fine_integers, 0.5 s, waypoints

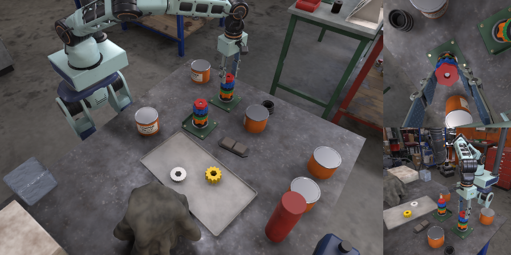R 547 350 144, 1 0 -100, -13 -99 0, 48. Base. Camera 1063 -385 851, -46 46 -76, 71 70 -1
54723,35034,14438,-31320,2060,-111,4836,0,0,0

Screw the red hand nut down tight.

54729,35142,14429,-26188,17288,9,3947,-14,-7,1
